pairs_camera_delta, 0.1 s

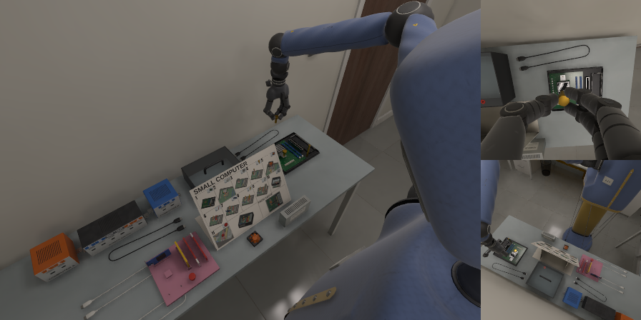R 174 -220 1289, 3 68 74, 88 -37 30, 8, tips 0 -15 176, 15 15 178, -15 17 178. Base. Camera 1065, -3 -67 -74

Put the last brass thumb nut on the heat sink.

position x=+3 y=+29 z=+39 rotation rx=+0.6 ry=-0.4 rz=-0.5 grip=-8 thumb thumb_x=+0 thumb_y=+10 thumb_z=-5 index index_x=+0 index_y=-8 index_z=-3 middle middle_x=+0 middle_y=-10 middle_z=-4 | base forward=+0 left=+0 turn_left=+0.0
